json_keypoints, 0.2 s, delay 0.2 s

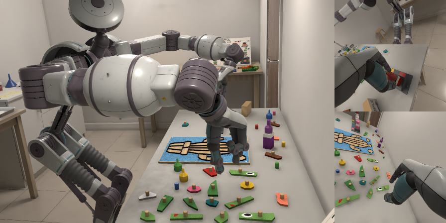R 743 -675 193, 0 0 -100, 62 78 1, 25, tips 21 26 154, 23 89 155, 9 54 93. L 673 344 100, 0 2 -100, 66 75 1, 20, tips 22 -30 153, 23 -87 155, 8 -55 92. Base. Camera 766 -1417 557, -21 93 -29, 98 20 -8
{"right": {"points": [742.6, -675.6, 313.2, 728.9, -692.7, 193.1, 757.0, -657.4, 193.3], "thumb": [21.2, 26.2, 153.5], "index": [22.5, 89.4, 154.6], "middle": [8.6, 54.0, 92.8]}, "left": {"points": [672.6, 341.7, 219.7, 686.1, 358.9, 100.0, 659.5, 328.5, 99.5], "thumb": [21.6, -29.8, 153.4], "index": [22.8, -86.8, 154.7], "middle": [8.2, -54.5, 91.9]}, "base": [0.0, 0.0, 0.000]}

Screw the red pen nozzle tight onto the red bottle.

{"right": {"points": [742.5, -675.4, 313.1, 728.7, -692.6, 193.1, 756.8, -657.3, 193.2], "thumb": [21.1, 25.7, 153.0], "index": [23.1, 89.2, 154.6], "middle": [8.6, 54.1, 93.0]}, "left": {"points": [672.0, 344.7, 220.1, 670.4, 365.1, 100.2, 675.3, 325.0, 100.1], "thumb": [21.5, -29.5, 153.2], "index": [22.7, -87.3, 154.7], "middle": [8.5, -54.5, 93.1]}, "base": [0.0, -0.1, 0.000]}
